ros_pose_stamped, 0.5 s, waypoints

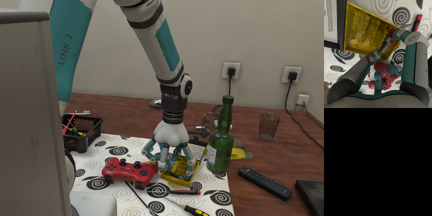R 416 -195 26, -9 2 -100, -66 74 7, 20, tips 0 0 146, 60 -20 147, 16 22 108, -16 22 108, -26 -8 108. Camera -200 -212 466, 92 7 -38, 9 -99 5
pose: {position: {x: 0.4156, y: -0.1947, z: 0.0260}, orientation: {x: 0.357, y: -0.933, z: -0.025, w: 0.040}}
gripper: {position: 0.0203}
thumb: {thumb_x: 0.0000, thumb_y: 0.0002, thumb_z: 0.1463}
index: {index_x: 0.0601, index_y: -0.0196, index_z: 0.1466}
middle: {middle_x: 0.0157, middle_y: 0.0220, middle_z: 0.1081}
ring: {ring_x: -0.0161, ring_y: 0.0218, ring_z: 0.1082}
little: {little_x: -0.0260, little_y: -0.0081, little_z: 0.1080}

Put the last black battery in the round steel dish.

pose: {position: {x: 0.4161, y: -0.1947, z: 0.0159}, orientation: {x: 0.357, y: -0.933, z: -0.026, w: 0.040}}
gripper: {position: 0.0205}
thumb: {thumb_x: -0.0030, thumb_y: 0.0004, thumb_z: 0.1463}
index: {index_x: 0.0605, index_y: -0.0197, index_z: 0.1466}
middle: {middle_x: 0.0161, middle_y: 0.0216, middle_z: 0.1078}
ring: {ring_x: -0.0162, ring_y: 0.0219, ring_z: 0.1081}
little: {little_x: -0.0261, little_y: -0.0081, little_z: 0.1079}
